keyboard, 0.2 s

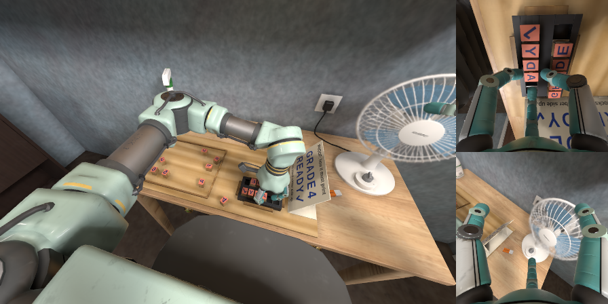R 418 159 239, -11 41 91, 99 15 6, 142, tips 0 -82 147, 71 41 147, -71 41 147. L 126 497 269, -1 100 0, -21 -1 98, 33, tips 0 25 147, 21 -13 147, -21 -12 147. Base. Head 16 47. Camera 547, 0 73 68, 100 0 0

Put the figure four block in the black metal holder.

L> a15 r14 s1 e3
